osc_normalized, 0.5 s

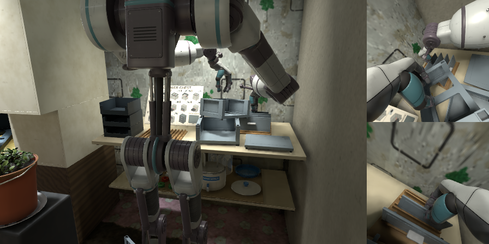R 867 -321 855, -1 0 -100, 100 -4 -1, 0, tips 21 49 153, 29 68 154, 6 68 154. L 679 -133 1031, -15 3 -99, -78 61 14, 42, tips 21 -27 153, 30 -89 155, 6 -89 154. Base. Camera -859 -310 1253, 93 26 -27, 26 -96 -3

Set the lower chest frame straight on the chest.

[0.000, 0.000, 0.000, 0.000, 0.000, 0.000, 1.00, 0.000, 0.000, 0.000, 0.000, 0.000, 0.000, 0.000, 0.000, 0.000, -0.021, -0.058, -0.462, 0.001, 0.002, -0.019, 0.30, 0.000, 0.000, 0.000, 0.000, 0.000, 0.000, 0.000, 0.000, 0.000, 0.000, 0.000, 0.000]
